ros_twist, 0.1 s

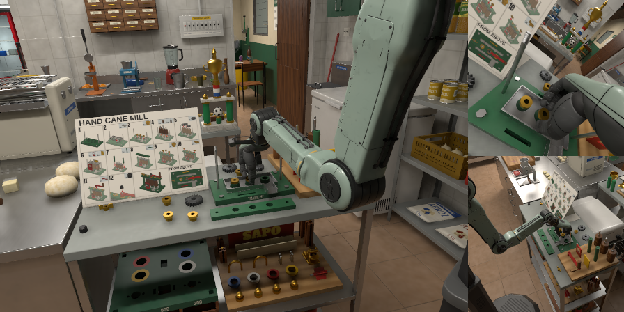R 589 -165 29, 0 1 -100, 87 -49 0, 33, tips 20 29 148, 31 81 150, 8 81 149, -13 51 69. Camera -122 492 515, 71 -59 -39, -66 -75 -5

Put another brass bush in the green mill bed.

twist: {linear: {x: -0.001, y: -0.004, z: 0.008}, angular: {x: 0.00, y: 0.00, z: 0.00}}
gripper: {position: 0.038}
thumb: {thumb_x: -0.001, thumb_y: 0.020, thumb_z: -0.001}
index: {index_x: 0.000, index_y: 0.000, index_z: 0.000}
middle: {middle_x: 0.000, middle_y: 0.000, middle_z: 0.000}
ring: {ring_x: 0.000, ring_y: -0.005, ring_z: 0.017}
